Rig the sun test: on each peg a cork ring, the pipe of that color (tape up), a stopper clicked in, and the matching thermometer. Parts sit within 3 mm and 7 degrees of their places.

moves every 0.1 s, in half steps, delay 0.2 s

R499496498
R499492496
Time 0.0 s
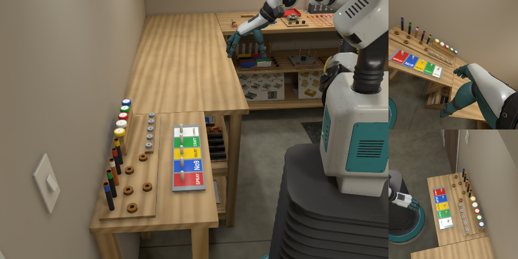C535 R544610518500600500402500518096t515488623i521606624m504606625r487607622l472604602e639578544

R501480496e501492504
R501466496e503474505
R501452496e505458504
R501444496e507446496
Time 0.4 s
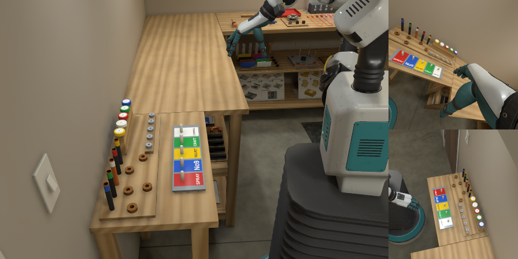C535 R545607518500600500402500518096t515488623i521606624m504606625r487607622l472604602e640576544

R499444496e505448495
R497448497e505450497
R497456497e503460505
R499458498e502462507
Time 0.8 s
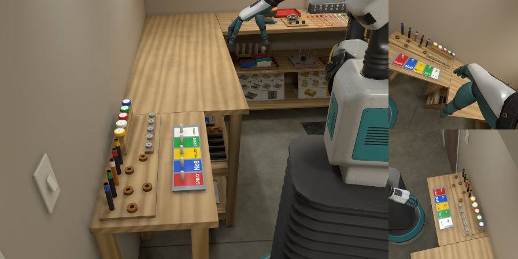C535 R545596518500600500402500518096t515488623i521606624m504606625r487607622l472604602e641564542

R497456497e501460504
R497454497e501458502
R497458497e501462504
R497460497e500464506
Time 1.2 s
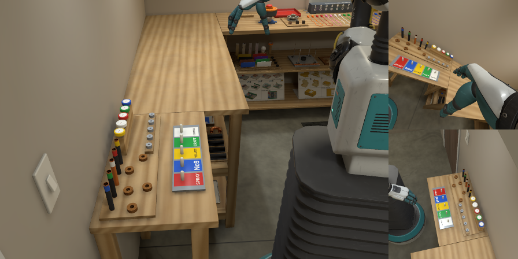C535 R545588518500600500402500518096t515488623i521606624m504606625r487607622l472604602e642553541

R497458497e500462506
R497460497e500464508
R497468497e496472513
R497482497e496486515
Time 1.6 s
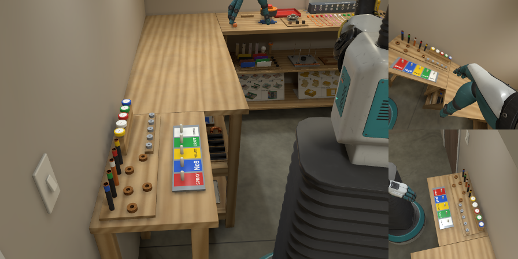C535 R545579518500600500402500518096t515488623i521606624m504606625r487607622l472604602e642543540

hold
R497500497
hold
hold
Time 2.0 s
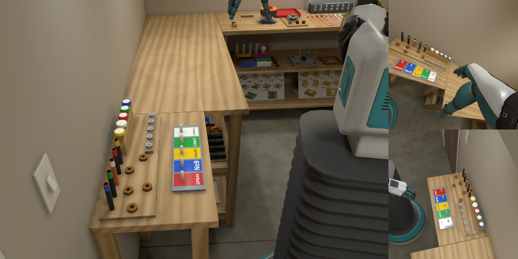C535 R545577518500600500402500518096t515488623i521606624m504606625r487607622l472604602e642538541

hold
B500503505
B499510518
B497520535
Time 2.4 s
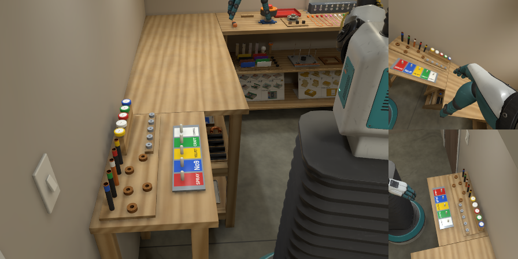C535 R544577518500600500402500518096t515488623i521606624m504606625r487607622l472604602e642538541

B496529552
B495535563
B494539569
B494539569
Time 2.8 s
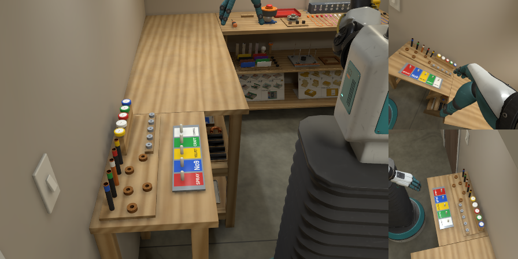C535 R535577501500600500400500506096t515488623i521606624m504606625r487607622l472604602e632537535

B494536564
B495529553
B497520537
B499510520
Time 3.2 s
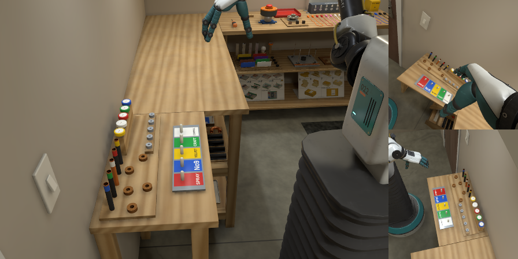C535 R523577468500600500401500488096t515488623i521606624m504606625r487607622l472604602e611538522

hold
hold
hold
hold
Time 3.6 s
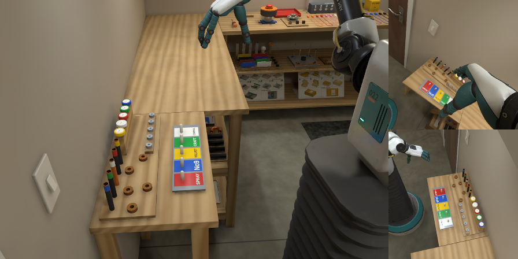C535 R521576461500600500402500482096t515488623i521606624m504606625r487607622l472604602e604539517

hold
hold
hold
hold
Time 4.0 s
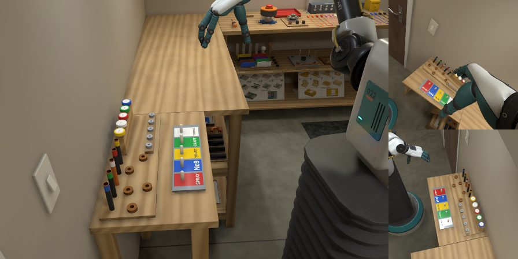C535 R521577461500600500402500482096t515488623i521606624m504606625r487607622l472604602e605538516

R498498499
hold
Ri501500500r500487501l500497502
Ri502500500m501500500r500460494l502476507
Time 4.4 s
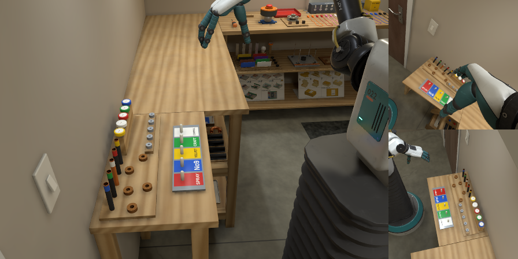C535 R521577461500600500402500483096t515488623i521606624m504606625r487607622l472604602e605538517

Rm502500500r502439468l506444494
Ri502500500m502500500r503448451l507438465
Rr502474452l505460454
Rr501494473l502489463
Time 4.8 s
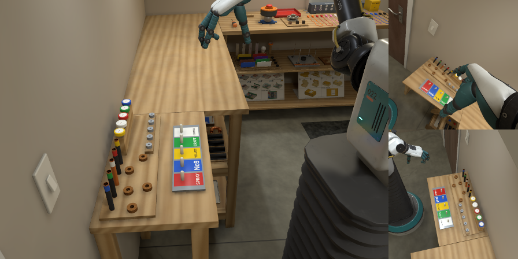C535 R521577461500600500402500482096t515488623i523605624m505606625r488554605l475563606e605538516

Rl500500487
Rl501500497
Rr500500499l501500498
R496498491498500499500
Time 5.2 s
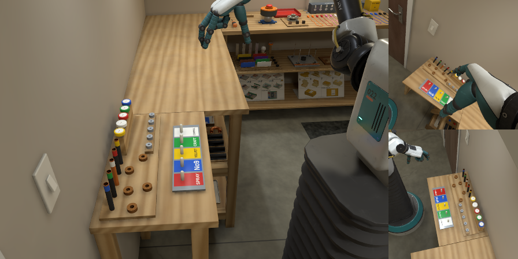C535 R521577461500600500402500482096t515488623i524605624m506606625r490540567l479538563e605538517

R494498486492502500500
R491498479487502503500
R489498472481502503500l500501499
R485498465475504501500
R482498460468506502500
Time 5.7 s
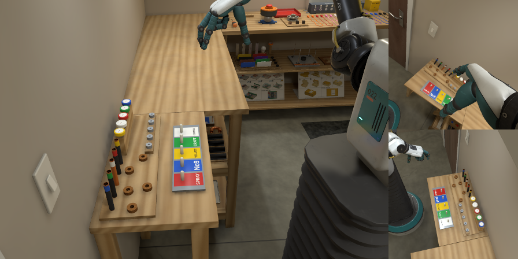C535 R521577459500600495401499483096t515488623i524605624m506606625r490540566l479538561e604539517

R482494453465506501500
R481492449458506501500
R478486444452508499500
R478482444447510498500
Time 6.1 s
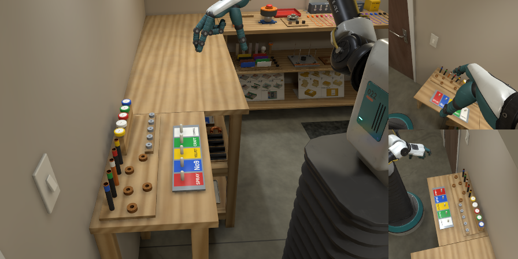C535 R517577451498597474401494487096t515488623i524605624m506606625r490540566l479539560e601542519

R478476444441512494500
R478470444436512493500
R475464447430512489500
R474456453425514485500
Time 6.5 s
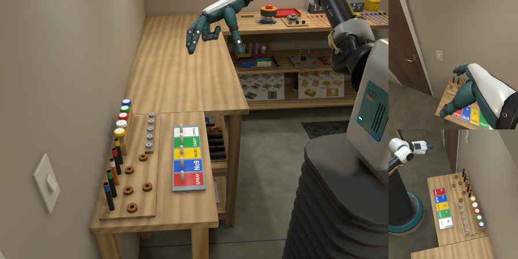C535 R513573439496581441400493497096t515488623i524605624m506606625r490540566l479539560e595549522

R473450463420516482500
R472446474415516478500
R468444487411514475500
R464442502406514472500
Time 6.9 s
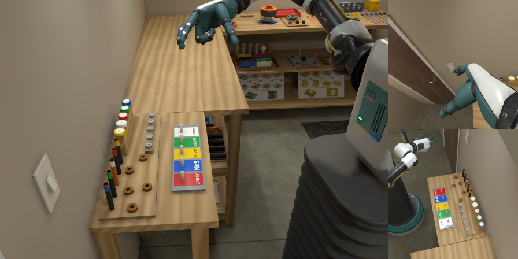C535 R508563429495541409400504508096t515488623i524605624m506606625r490540566l479539560e589559525

R461444520403514469500
R458450538399514468500
R455462556398514465500
R453476574394512464500
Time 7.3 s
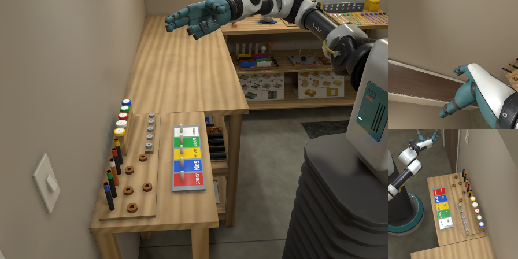C535 R501550430486478403405529507096t515488623i524605624m506606625r490540566l479539560e584574527

R451494588392512464500
R451514601387514465500
R455536610387514467500
R462558616386514468500e503596480
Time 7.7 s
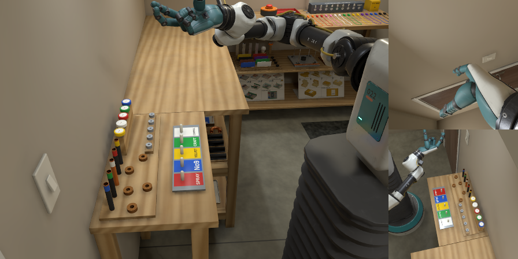C535 R491543447466424444414549484096t515488623i524605624m506606625r490540566l479539560e581592527

R470582616386516470500e509598475
R480606617385520472500e514590473
R492624610387524475500e519586470
R506642599390528478500e522582467
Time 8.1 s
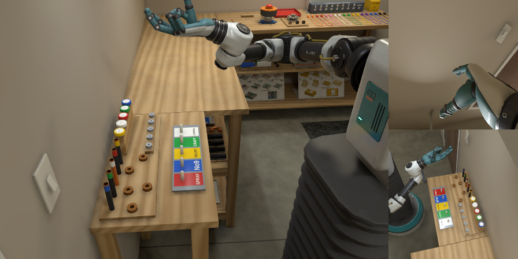C535 R482554474445418516422542454096t515488623i524605624m506606625r490540566l479539560e582609523

R520654586393532481500
R534660574397538484500
R544656558399540489500
R551648541405544492500
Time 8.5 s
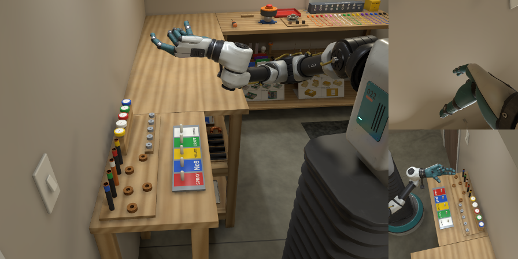C535 R483585498445465576417514446096t515488623i524605624m506606625r490540566l479539560e586626517

R555636528410546496500
R561634513414550495500
R566624502424552496500
R565612489430552497500
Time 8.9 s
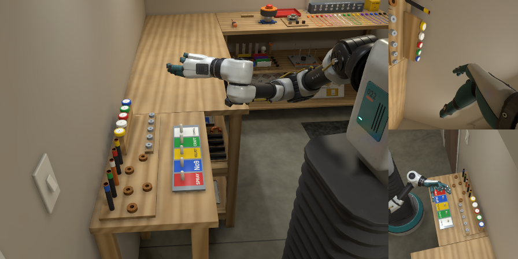C535 R494619509471529591404489473096t515488623i524605624m506606625r490540566l479539560e592638509

R535578479437540501500
R493538471444524507500
R469512469449516511500
R466504466453514512500
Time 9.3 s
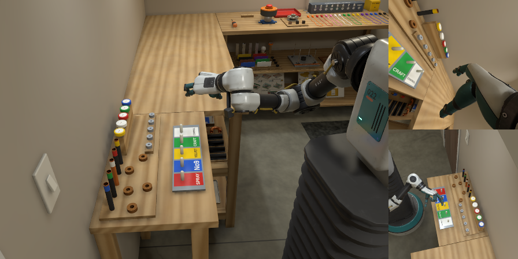C535 R507644507499571570402486513096t515488623i524605624m506606625r490540566l479539560e595645502

R470502465456514509500
R476500466459514507500
R479498469463514506500
R483496470466514503500
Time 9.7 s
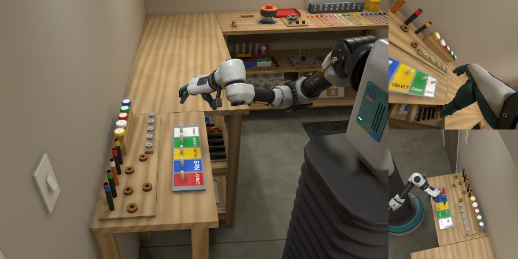C535 R501647500499591542405486528096t515488623i524605624m506606625r490540566l479539560e588643503

R485494473470512502500
R486492475473510501500
R489494478477510502500
R493494481481510501500
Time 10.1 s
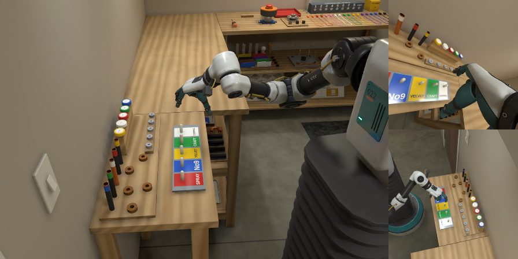C535 R497647494500598519409492540096t515488623i524605624m506606625r490540566l479539560e584640505

R495494482485508500500
R496492484487506501500
R497494489492504500500
R498496493494502498500
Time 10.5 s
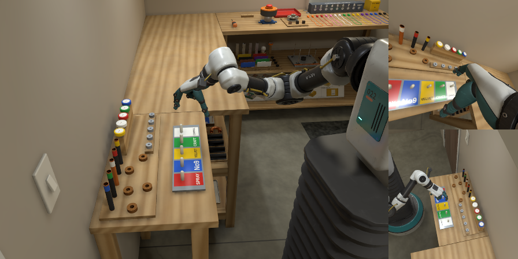C535 R496647490500600505412498547096t515488623i524605624m506606625r490540566l479539560e581638506

hold
R499496496
hold
hold
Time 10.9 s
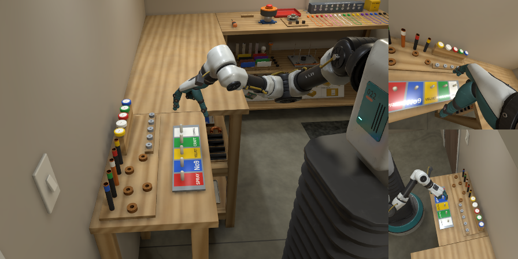C535 R495646488501600500413501549096t515488623i524605624m506606625r490540566l479539560e581637507

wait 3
R500496494
hold
hold
R499496496
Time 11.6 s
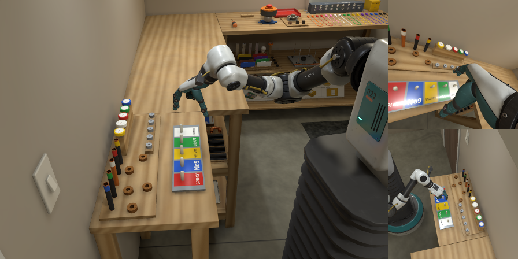C535 R495646488501600500413501549096t515488623i524605624m506606625r490540566l479539560e580637506

hold
R496498493t500506501i500491501m500493500
R487506480501500502500t500512501i500485501m500488500
R477516464t500512501i500486501m500488500
R467524447500500500500t500513500i500489500m500488500
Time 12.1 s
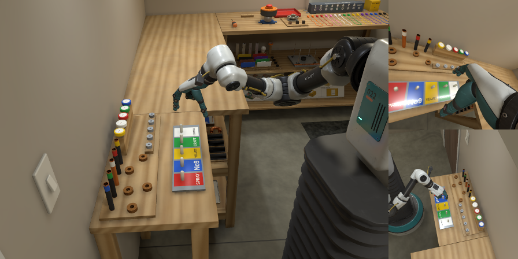C535 R495646488500600500413500549096t515491624i524600625m506603625r490540566l479539560e580639505

R458530434t500512500i500489500m500488500
R454534425t500513500i500489500m500488500
R452536425t500513500i500489500m500488500
R452536425t500511500i500494500m500488500
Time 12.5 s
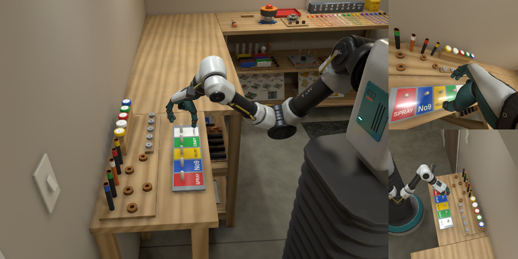C535 R487652477500600499413500549064t515507624i524584626m506587625r490540566l479539560e571653478

R452538425t500509500i500495500m500495500
R452536425t500502500i500496500m500495500
R452536425t500502500m500497500
R452536426t500507499i499495499m500494499r500500499l500500499
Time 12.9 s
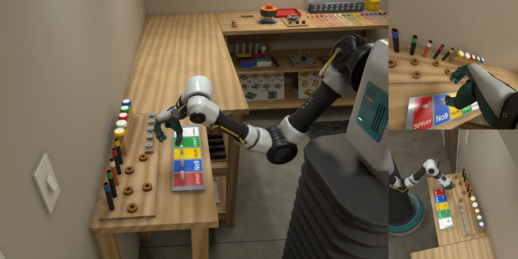C535 R477660461500600500413500549041t515520624i524575626m506575625r490540566l479539560e564657452

R452536426t500502500i500499500m500499500l500499500
R452536425l500499500
R454536425
R454538425
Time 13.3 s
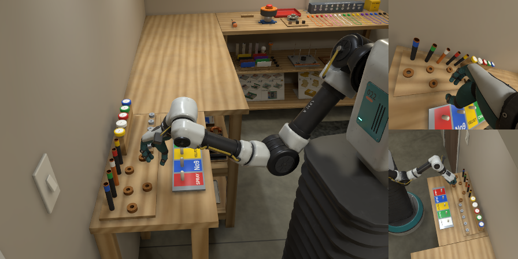C535 R466668446500600500413500549033t515523624i523571625m506571625r490540566l479539559e561654436

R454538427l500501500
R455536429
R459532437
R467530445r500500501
